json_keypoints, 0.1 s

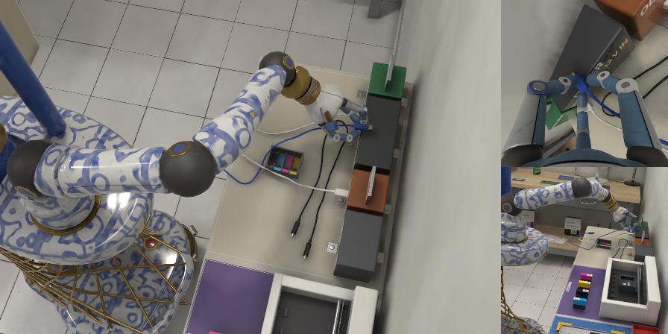R 581 420 93, 72 15 -68, -66 -16 -73, 23, tips 0 -21 146, 18 2 143, -20 6 146. Base. Camera 679 -270 1303, -21 37 -90, 91 41 -4
{"arm": {"points": [495.4, 401.6, 174.9, 595.8, 423.4, 109.3, 567.2, 416.4, 77.4], "thumb": [0.0, -20.7, 146.0], "index": [17.7, 2.0, 143.3], "middle": [-19.6, 6.5, 145.8]}, "base": [0.0, 0.0, 0.000]}

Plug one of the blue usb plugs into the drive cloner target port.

{"arm": {"points": [498.6, 401.2, 170.3, 602.9, 423.9, 108.7, 565.7, 414.8, 67.9], "thumb": [0.0, -25.8, 147.7], "index": [20.7, 15.0, 147.3], "middle": [-19.6, 13.5, 146.8]}}
